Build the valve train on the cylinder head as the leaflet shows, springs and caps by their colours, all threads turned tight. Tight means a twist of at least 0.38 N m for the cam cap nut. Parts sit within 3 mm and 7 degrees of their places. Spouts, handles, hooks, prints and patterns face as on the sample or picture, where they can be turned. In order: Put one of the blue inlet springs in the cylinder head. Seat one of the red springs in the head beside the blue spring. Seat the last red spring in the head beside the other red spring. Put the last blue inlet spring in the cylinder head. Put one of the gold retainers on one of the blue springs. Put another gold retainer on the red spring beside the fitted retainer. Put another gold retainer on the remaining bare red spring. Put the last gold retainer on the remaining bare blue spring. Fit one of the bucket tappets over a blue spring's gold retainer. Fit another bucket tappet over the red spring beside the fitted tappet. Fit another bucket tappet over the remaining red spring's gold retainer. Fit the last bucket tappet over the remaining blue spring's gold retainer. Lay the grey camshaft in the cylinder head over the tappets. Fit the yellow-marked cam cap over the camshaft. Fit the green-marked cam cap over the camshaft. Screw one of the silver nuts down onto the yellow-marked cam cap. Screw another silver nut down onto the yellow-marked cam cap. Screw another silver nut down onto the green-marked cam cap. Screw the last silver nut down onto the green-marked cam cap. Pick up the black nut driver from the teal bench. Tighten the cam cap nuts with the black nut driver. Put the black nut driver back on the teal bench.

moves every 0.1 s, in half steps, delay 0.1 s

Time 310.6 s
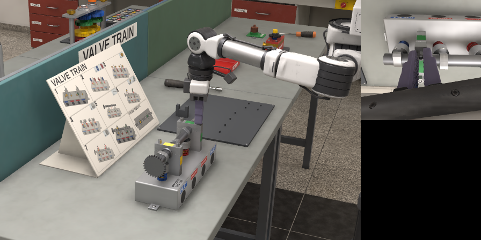C523 R521666633500600500477500403009e596615583

R499500502501610503500e499520497
R499500502500610500500
R499500502500610500500e498510499
R499500502501610503500
R499500502501610503500
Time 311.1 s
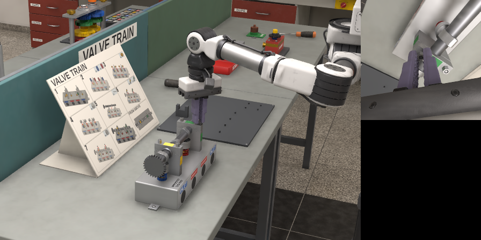C523 R521666633500600500403500474010e595620583

R501500503502610501500e498518499
R501500503500610500500
R501498503501610503500e500508500
R501498503502610501500
R501498503502610501500e497514501
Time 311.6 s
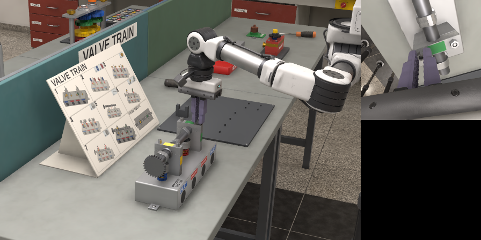C523 R521666633500600500419500558010e594623583

R501498503500610500500
R501498503501610503500e500506500
R501498503502606501500
R502498501502588501500
R502498501500564500500
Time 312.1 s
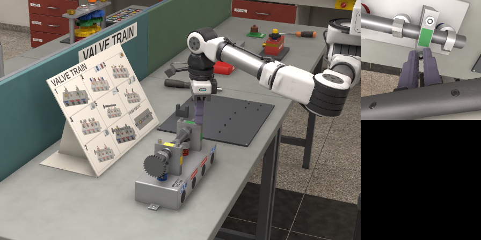C523 R521666633500600500502500600009e594626583

R502498501500536500500
hold
hold
hold
R502498501500498500510
R502498501500498500507e504494498
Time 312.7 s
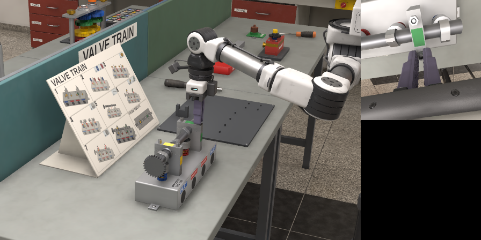C523 R521666633500600500532500595009e594628583

hold
hold
hold
hold
R498500499500488500500e503484499
R500500500500468500500e508462498
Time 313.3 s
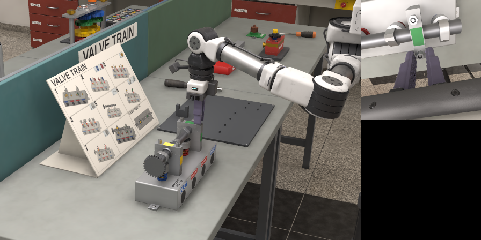C523 R521666633500600500531500595016e594626583

R500500500501440498500e507458500
R500498500501414498500
R500500500500396500500e502484501
R500500500500390500500
R500500500501390498500e506484499
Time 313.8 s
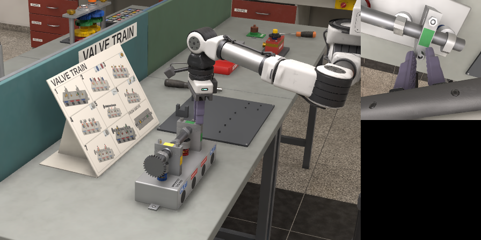C523 R521666633500600500474500597016e595620583

R500500500501390498500
R500500500500390500500e503478502
R500500500500390500500
R500500500501392498500e503478502
R500500500501392498500
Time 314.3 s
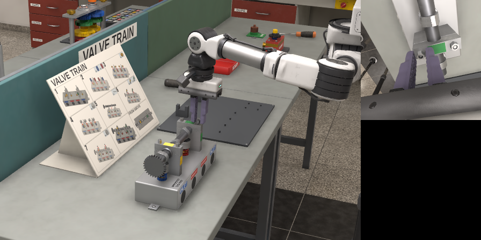C523 R521666633499600500405499532016e596616583

R500500500499390497500e500476504
R500500500499390497500
R500500500500390500500
R500500500500390500500
R500500500501390498500
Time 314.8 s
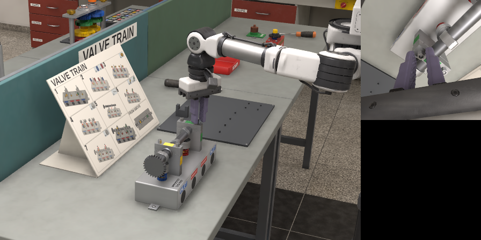C523 R521666633500600500421500439016e597611584

R500500500501390498500e502480504
R500500500499390497500
R500500500498390499500e504472505
R500500500500390500500
R501500498500390500500e506472506
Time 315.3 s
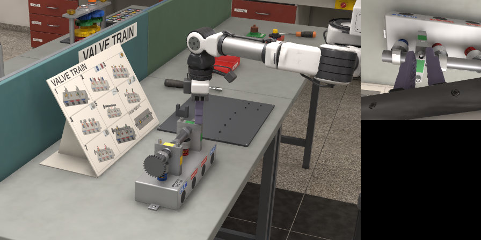C523 R521666633500600500506500400016e597606585

R500500500501390498500
R500500500501390498500e504468509
R500500500501390498500e504480505
R500500500500390500500e503498499
R500500500500402500500e499518494
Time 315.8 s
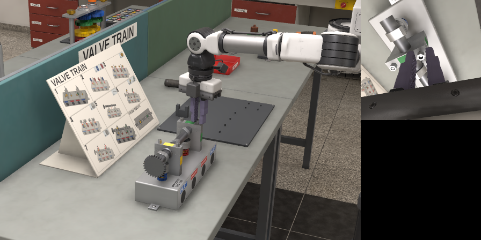C523 R521666633500600500587500450016e598599586

R500500500500424500500
R500502500501442498500
R500506500501454498500
R500506500500468500500
hold
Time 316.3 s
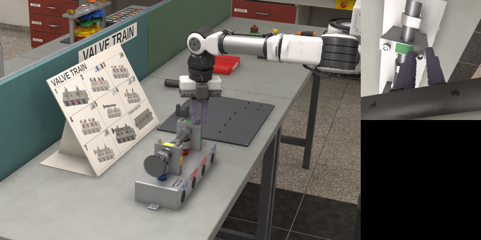C523 R521667633500600500599500514016e598601586

R502502501500496500500
hold
R500500500500500500484
hold
hold
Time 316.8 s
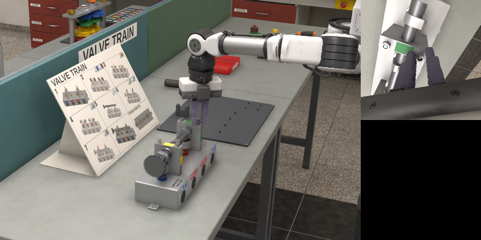C523 R521667633500600500598500520016e598601586

hold
hold
hold
R502500501500512500500
R502500501500534500500
R502500501500562500500e498514496
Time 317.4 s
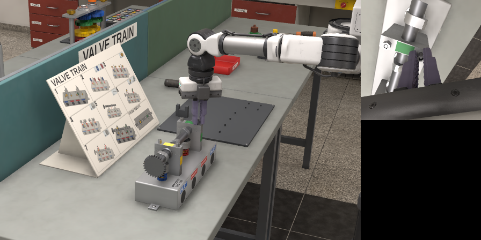C523 R521667633500600500598500518010e598601586

R502500501500590500500
R502500501500608500500e497526493
R502500501500614500500
R502500501499616502500e496526495
R500500500501616503500
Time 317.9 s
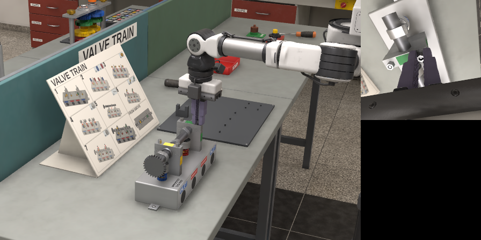C523 R521667633500600500583500444009e597607585

R500500500502614501500e498522496
R500500500500614500500
R500500500499614502500e497518498
R500500500501614503500
R500500500502614501500
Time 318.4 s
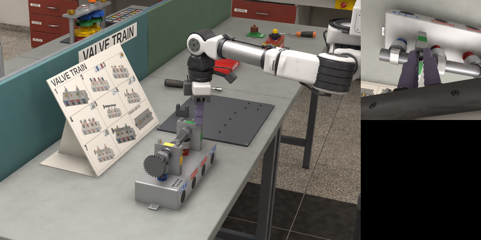C523 R521667633500600500485500401009e596614583

R500498500500614500500e497520498
R499498502499614502500
R501498503501614503500e498514499
R501498503502614501500
R499498502500614500500e498512499
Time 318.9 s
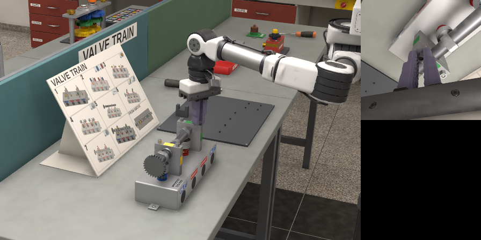C523 R521667633500600500408500460009e595619583

R499498502499614502500
R501498503501612503500e497512501
R501498503502612501500
R501498503502614501500e497510501
R501498503502614501500
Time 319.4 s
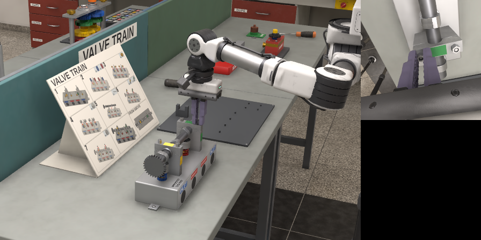C523 R521667633500600500412500548009e595622583

R501498503501614503500
R501498503501614503500e500510500
R501498503502614501500
R502498501500602500500
R502498501500580500500e501508498
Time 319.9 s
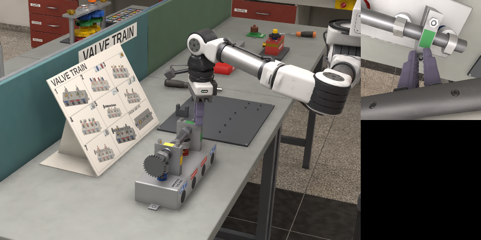C523 R521668633500600500494500600009e594625583

R502498501502552501500
hold
R501498503500506500500
hold
hold
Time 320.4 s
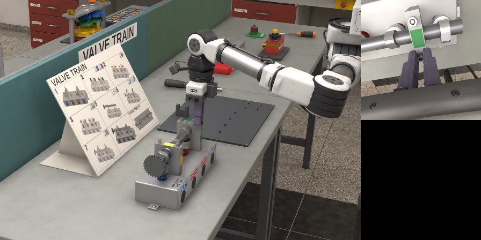C523 R521668633500600500535500594009e594627583

R502498501501500498510
R502498501501500498507
hold
hold
R500500500500498500500
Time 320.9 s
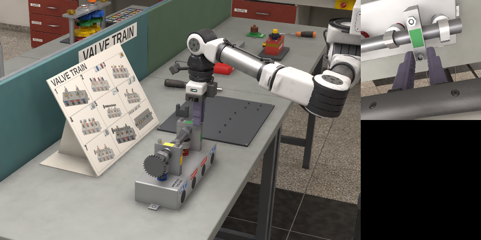C523 R522667633500600500535500594019e594627583

hold
R500500500500488500500
R500500500500466500500
R500500500500438500500e503490499
R500500500500412500500
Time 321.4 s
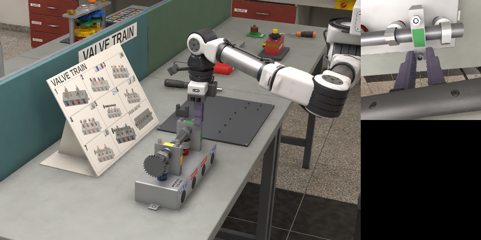C523 R521667633500600500519500598016e594627583

R500498500500394500500e503488499
R498498499501388498500e503484499
R500500500501386498500
R500502500501386498500e503490499
R500500500500388500500
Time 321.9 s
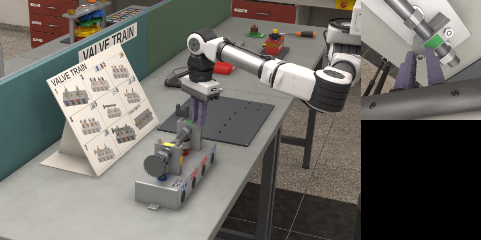C523 R521667633500600500431500573016e595623583

R500500500500388500500e502484501
R500500500501388498500
R501500498499386497500e502482501
R500500500499386497500
R500500500500388500500e501480503
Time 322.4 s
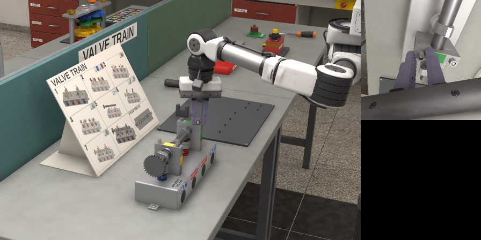C523 R521667633500600500404500471016e595619583

R500500500500388500500
R501500498501386498500e503476502
R500500500501386498500
R500500500501388498500
R499500502500388500500e503480502
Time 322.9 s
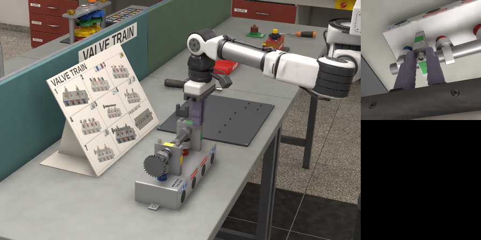C523 R521667633500600500473500404016e596615583

R500500500498388499500
R500500500499386497500e502474504
R500500500501386498500
R500500500501388498500e505474503
R500500500500388500500
